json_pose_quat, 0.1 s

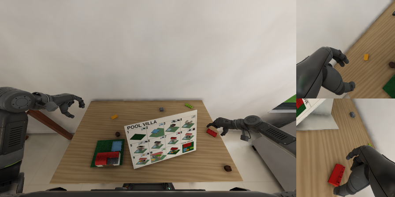R 384 -477 59, 0 0 -100, 64 77 0, 55, tips 15 -1 125, 15 94 125, 6 44 74, -10 40 66, -22 39 59. L 372 369 313, 1 0 -100, -97 26 -1, 50, tips 15 -14 125, 24 -79 125, 6 -79 125, -10 -40 66, -22 -39 59. Base. Head 0 47. Camera 70 -1 730, 68 0 -73, 0 -100 0
{"right": {"position": [0.384, -0.477, 0.059], "rotation": [0.001, 0.340, 0.941, 0.001], "gripper": 0.055, "thumb": [0.015, -0.001, 0.125], "index": [0.015, 0.094, 0.125], "middle": [0.006, 0.044, 0.074], "ring": [-0.010, 0.040, 0.066], "little": [-0.022, 0.039, 0.059]}, "left": {"position": [0.372, 0.369, 0.313], "rotation": [0.001, -0.609, 0.793, -0.003], "gripper": 0.050, "thumb": [0.015, -0.014, 0.125], "index": [0.024, -0.079, 0.125], "middle": [0.006, -0.079, 0.125], "ring": [-0.010, -0.040, 0.066], "little": [-0.022, -0.039, 0.059]}, "base": [0.000, 0.000, 0.000], "head": [0.000, 0.820]}

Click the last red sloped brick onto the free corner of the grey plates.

{"right": {"position": [0.383, -0.474, 0.036], "index": [0.015, 0.095, 0.126], "middle": [0.006, 0.043, 0.074], "ring": [-0.010, 0.041, 0.066], "little": [-0.021, 0.039, 0.059]}, "left": {"rotation": [0.001, -0.609, 0.793, -0.004], "ring": [-0.010, -0.041, 0.066], "little": [-0.021, -0.040, 0.059]}}
